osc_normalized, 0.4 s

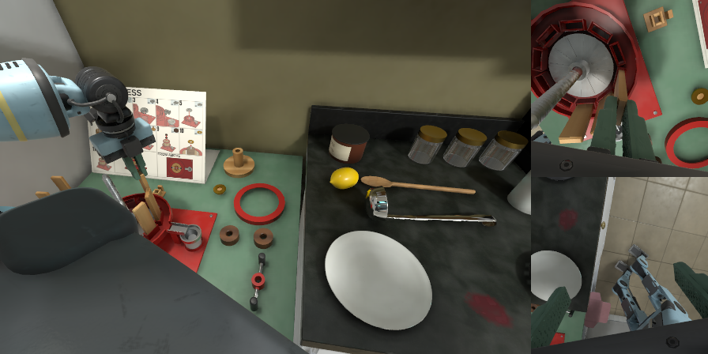R 349 -276 1261, 0 0 -100, -64 -76 -1, 110. L 340 551 1003, 0 1 -100, 98 -17 0, 8. Base. Head 33 43. Camera 124 45 1414, 61 40 -68, 54 -84 0

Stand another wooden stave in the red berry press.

[0.000, 0.000, 0.000, 0.000, 0.000, 0.000, -1.00, 0.002, -0.016, 0.005, 0.005, 0.000, -0.022, 1.00, 0.000, 0.000, 0.000, 0.000, 0.000]
